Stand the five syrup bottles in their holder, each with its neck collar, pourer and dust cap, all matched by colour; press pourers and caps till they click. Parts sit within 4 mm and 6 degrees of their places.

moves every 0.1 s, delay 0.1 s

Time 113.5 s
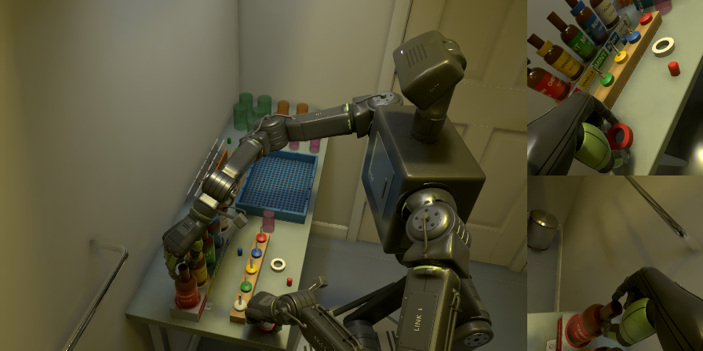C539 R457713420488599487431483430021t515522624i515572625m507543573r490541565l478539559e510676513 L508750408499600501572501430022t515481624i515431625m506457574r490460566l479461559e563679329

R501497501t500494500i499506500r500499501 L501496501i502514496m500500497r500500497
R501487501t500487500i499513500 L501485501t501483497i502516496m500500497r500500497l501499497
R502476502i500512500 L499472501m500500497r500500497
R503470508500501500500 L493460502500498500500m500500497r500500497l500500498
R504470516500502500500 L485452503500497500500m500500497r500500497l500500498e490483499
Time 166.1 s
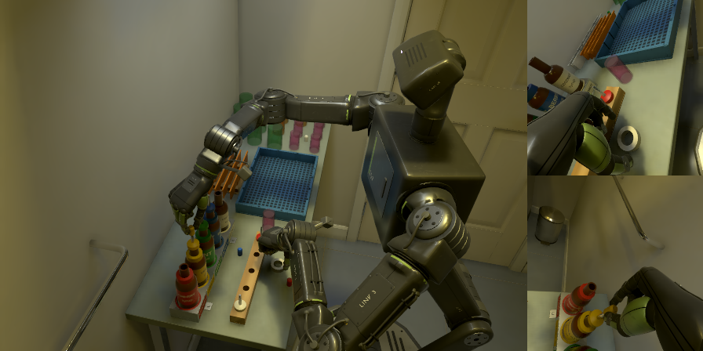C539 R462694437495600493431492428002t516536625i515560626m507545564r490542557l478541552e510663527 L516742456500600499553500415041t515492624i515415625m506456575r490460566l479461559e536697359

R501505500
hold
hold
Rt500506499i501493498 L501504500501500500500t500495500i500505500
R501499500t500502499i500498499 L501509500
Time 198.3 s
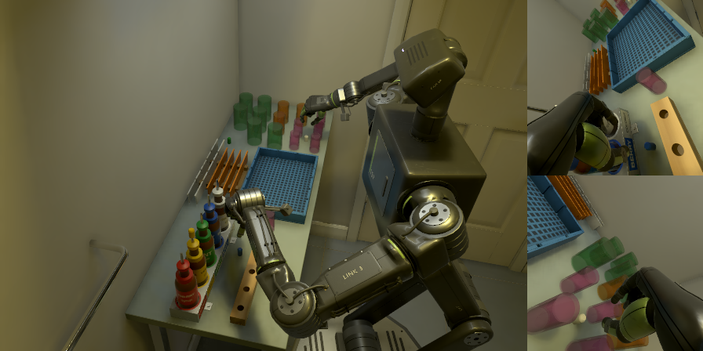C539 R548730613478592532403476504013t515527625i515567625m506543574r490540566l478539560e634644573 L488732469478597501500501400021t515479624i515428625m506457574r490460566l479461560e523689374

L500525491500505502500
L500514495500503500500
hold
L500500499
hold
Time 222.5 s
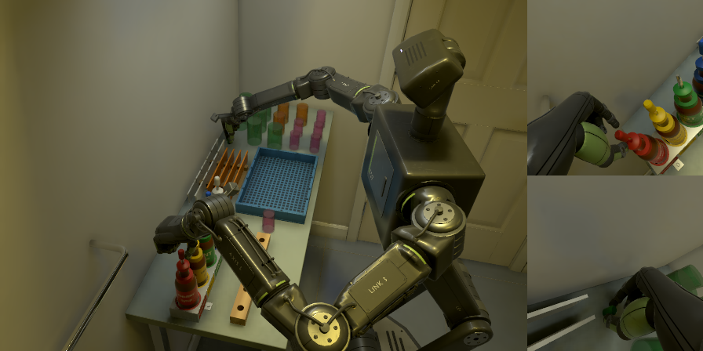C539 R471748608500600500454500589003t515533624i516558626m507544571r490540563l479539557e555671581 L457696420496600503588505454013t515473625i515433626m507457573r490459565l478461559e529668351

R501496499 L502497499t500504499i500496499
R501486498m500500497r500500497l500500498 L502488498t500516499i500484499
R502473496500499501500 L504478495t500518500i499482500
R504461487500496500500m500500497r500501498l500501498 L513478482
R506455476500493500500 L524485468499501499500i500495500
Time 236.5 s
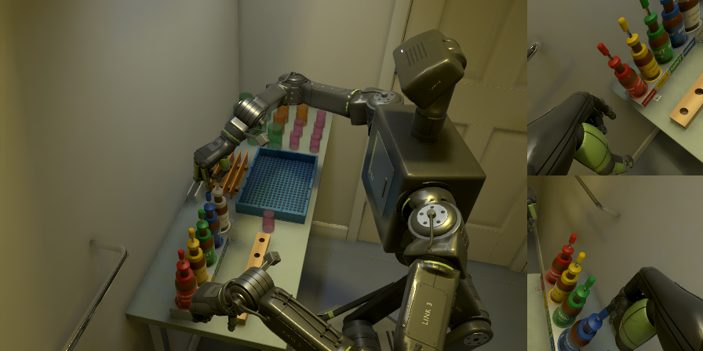C539 R469693471487597481417479448000t521544581i518547624m506544575r490540566l477539559e528667561 L480713388500600500584500446041t515492625i515415625m506457575r490459566l479461559e559670328

R502518502i499500500
R501522503
R501524504
R501526504
hold
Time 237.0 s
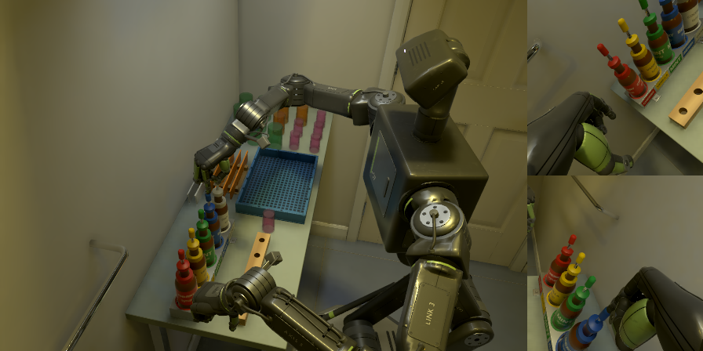C539 R469693471484596479418475448000t521544581i517548625m506544575r490540566l477539559e528669561 L480712388500600500584500446041t515492625i515415625m506457575r490459566l479461559e559670328

hold
R500517504
R500509504i500501500
R500502503
R500496502
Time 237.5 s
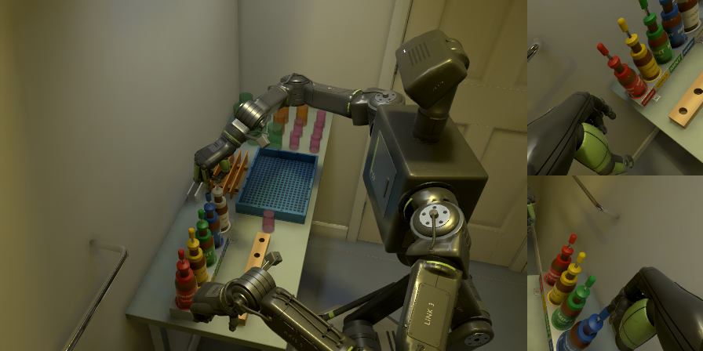C539 R469693471486597480418477448000t521544581i517548625m506544575r490540566l477539559e528668561 L480713388500600500584500446041t515492625i515415625m506457575r490459566l479461559e559670328

R501490496
R501485487i499502501
R498489473500499500500
R495495463
R496501468
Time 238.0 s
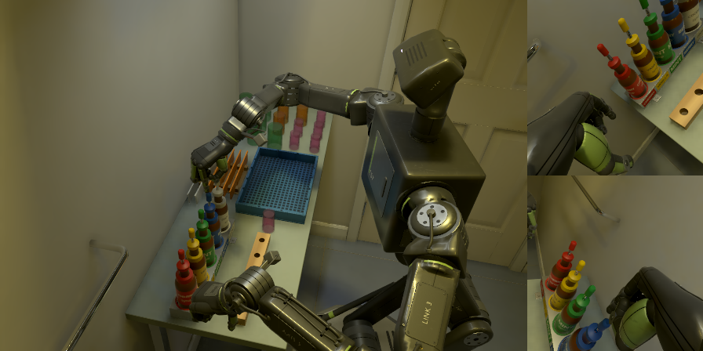C539 R468689463488597481417480448000t521544581i517548624m506544575r490540566l477539559e520666552 L480712388500600500584500446041t515492625i515415625m506457575r490459566l479461559e559670328

R498505479
R499504491
hold
R502499502499500500500
hold
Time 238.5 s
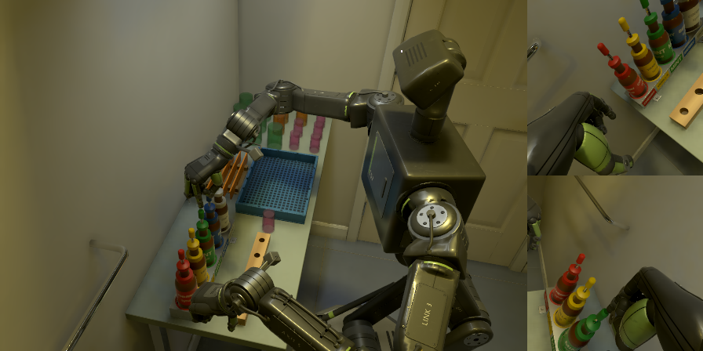C539 R466690455488597481417480448000t521544581i517548625m506544575r490540566l477539559e518666547 L480713388500600500584500446041t515492625i515415625m506457575r490459566l479461559e559670328

R501500501
R501504501
R501508501
R502511501
R502513502
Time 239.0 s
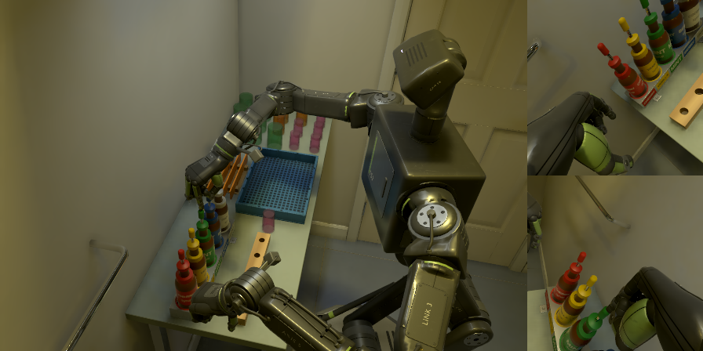C539 R466692455488597481417480448000t521544581i517548625m506544575r490540566l477539559e518668547 L480713388500600500584500446041t515492625i515415625m506457575r490459566l479461559e559670328

R502519502
R501523502
R501524503
R501526503i500501500
hold
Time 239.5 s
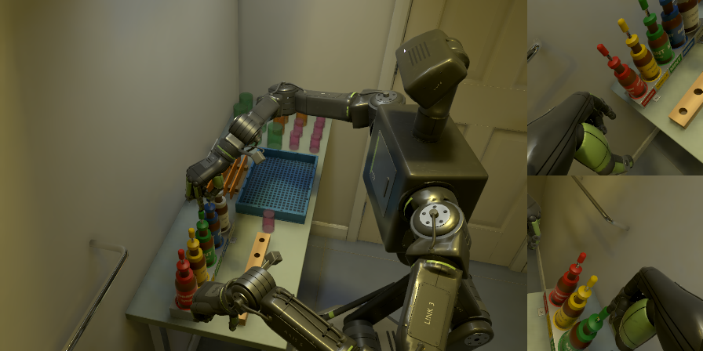C539 R466693455485596478418476448000t521544581i517547624m506544575r490540566l477539559e519669548 L480712388500600500584500446041t515492625i515415625m506457575r490459566l479461559e559670328

hold
R501518503i500500501
R501510503i500501501
R501503502i500499500
R501496500i500501500
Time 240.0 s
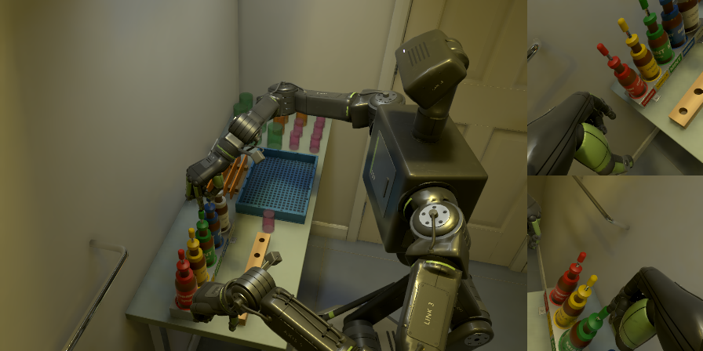C539 R466693455487597480418478448000t521544581i517548624m506544575r490540566l477539559e519668548 L480713388500600500584500446041t515492625i515415625m506457575r490459566l479461559e559670328

R501490495 L501498501
R501486486500499501500
R498490473i499502501
R494496464i499502501
R493501469
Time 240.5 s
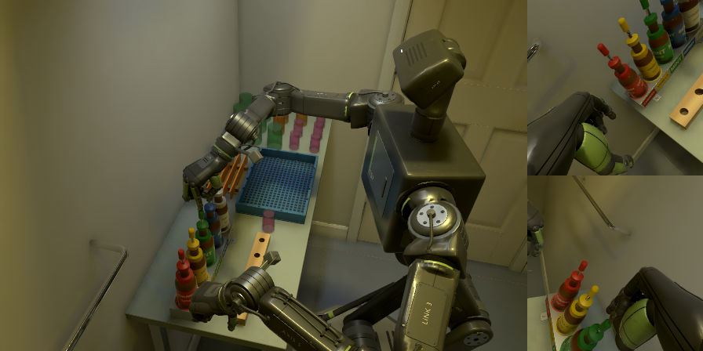C539 R465689448488597480418479447000t521543581i518546624m506544575r490540566l477539559e515666541 L480712388500600500584500446041t515492625i515415625m506457575r490459566l479461559e559670328

R494504480
R498503492
hold
hold
hold
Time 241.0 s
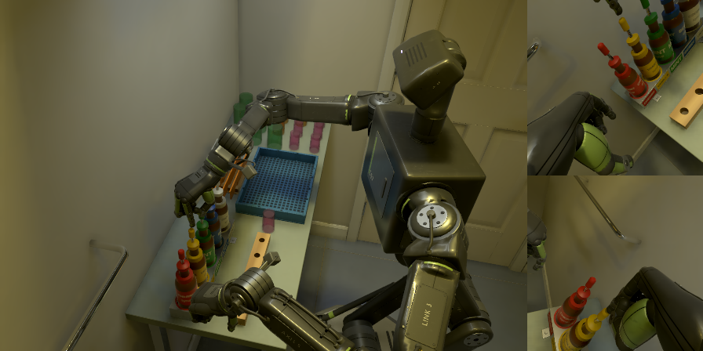C539 R463690438488597480418479447000t521544581i517547624m506544575r490540566l477539559e512666532 L480713388500600500584500446041t515492625i515415625m506457575r490459566l479461559e559670328

R500500500500501500500
R499504500
R499509501
R500512502
R501514502
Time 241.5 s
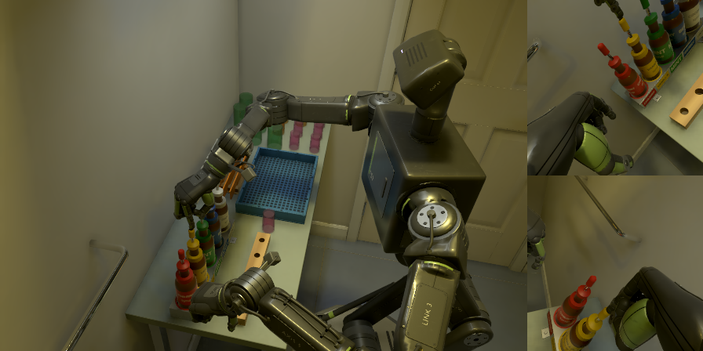C539 R462693438487597480417479448000t521544581i517546624m506544575r490540566l477539559e512667532 L480713388500600500584500446041t515492625i515415625m506457575r490459566l479461559e559670328

R501519502
R501523503i500502501
R500524503i500503501
R500526503
R500527503
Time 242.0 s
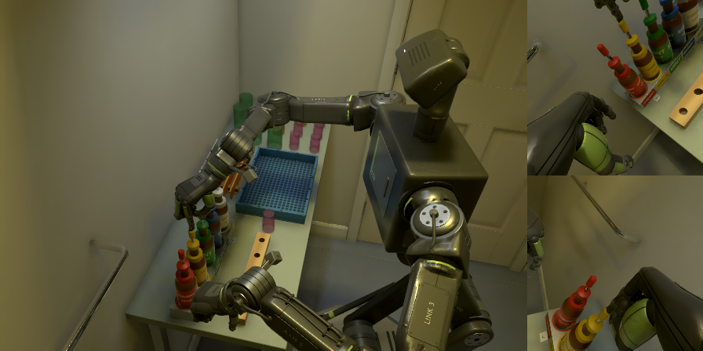C539 R462693438485596478418475448000t521544581i518547624m506544575r490540566l477539559e512668533 L480712388500600500584500446041t515492625i515415625m506457575r490459566l479461559e559670328

Ri499503501
Ri499502501
Ri499503501
R500525503
R500518503
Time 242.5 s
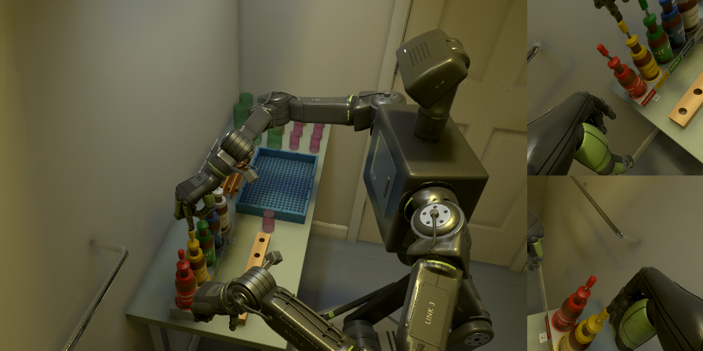C539 R462693438484596478418475448000t521544581i517547624m506544575r490540566l477539559e512668533 L480712388500600500584500446041t515492625i515415625m506457575r490459566l479461559e559670328

R500510503
R499503503
R500497501
R500491496
R500486487500501500500
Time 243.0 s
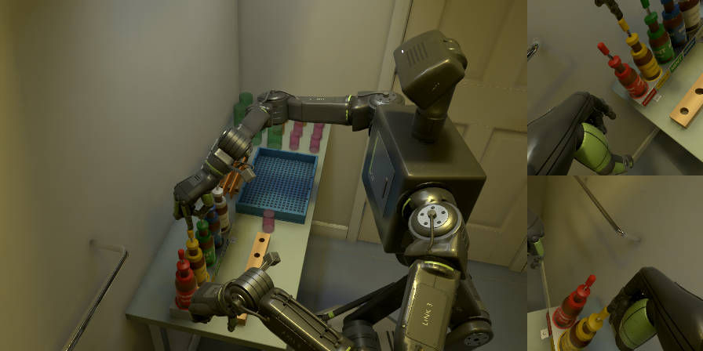C539 R461693438488597480417479448000t521544581i517549625m506544575r490540566l477539559e512667532 L479713388500600500584500446041t515492625i515415625m506457575r490459566l479461559e559670328

R498488473i500499500
R495494464i500498499
R495500469
R497504480
R499503492
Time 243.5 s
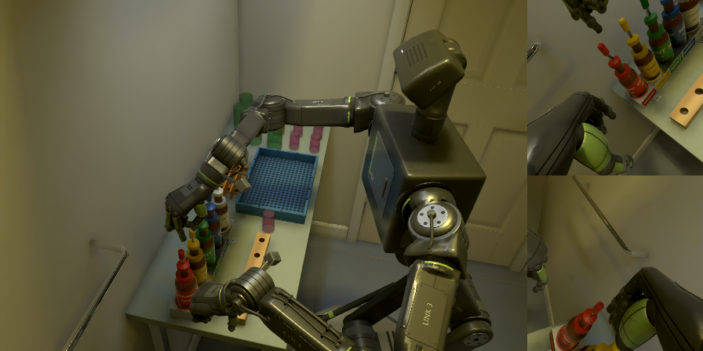C539 R459690423488597481417480448000t521544581i517548624m506544575r490540566l477539559e508663516 L480713388500600500584500446041t515492625i515415625m506457575r490459566l479461559e559670328

hold
R502499502
hold
hold
hold
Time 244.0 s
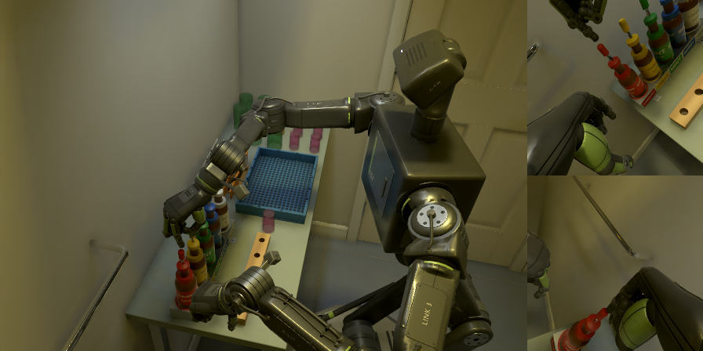C539 R459690422488597480417479449000t521544581i517548624m506544575r490540566l477539559e508663516 L480712388500600500584500446041t515492625i515415625m506457575r490459566l479461559e559670328

R501502501
R501507501
R500511501
R500513501
R501516502i499503501
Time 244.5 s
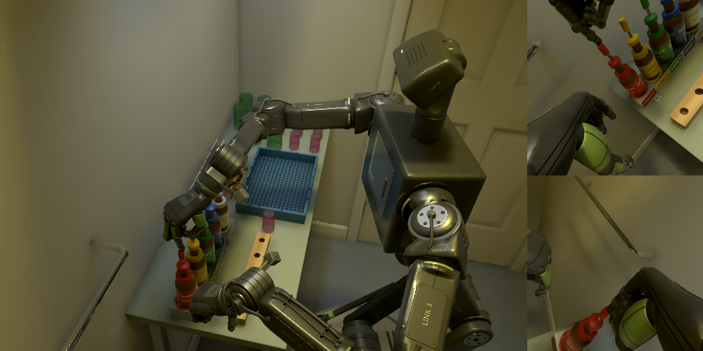C539 R458693421487597480417478449000t521544581i517546624m506544575r490540566l477539559e508665516 L480712388500600500584500446041t515492625i515415625m506457575r490459566l479461559e559670328

R501521502
R501523502
R500525503
R500526503i499505502
hold
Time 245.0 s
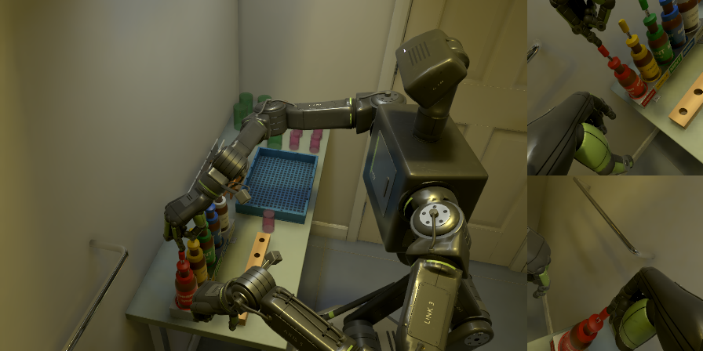C539 R458693421485596478418475449000t521544581i518546624m506544575r490540566l477539559e509666516 L480712388500600500584500446041t515492625i515415625m506457575r490459566l479461559e559670329

Ri499504501
R500526502i500503501
Ri500502500
Ri499504501
R500521502
